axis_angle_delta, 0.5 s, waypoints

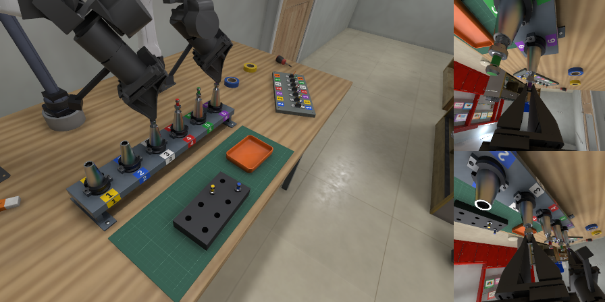R 338 32 153, 36 46 -81, -81 59 -2, 9. L 356 271 154, 39 57 -72, -82 58 1, 10. Camera 686 -269 472, -32 65 -69, 85 52 9

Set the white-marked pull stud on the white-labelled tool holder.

right position: -0.1 0.1 0.0; rotation: 0.01 -0.01 -1.00 25.5; gripper: 0.0
left position: -0.1 0.1 0.0; rotation: -0.01 0.01 -1.00 47.0; gripper: 0.0
